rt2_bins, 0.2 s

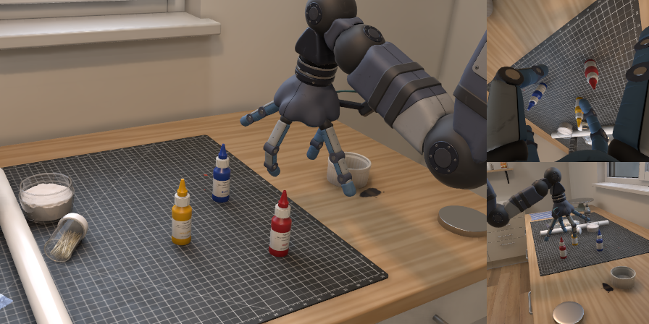R 368 45 1010, 18 2 -98, -24 97 -3, 75, tips 0 -51 147, 115 0 129, 0 40 147, -115 0 129. Base. Camera -310 569 1398, 77 -49 -42, -51 -86 6

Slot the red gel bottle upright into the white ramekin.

0 109 148 126 130 128 135 159 128 134 128 128 128 128 128 122 128 128 128 128 128 128 128
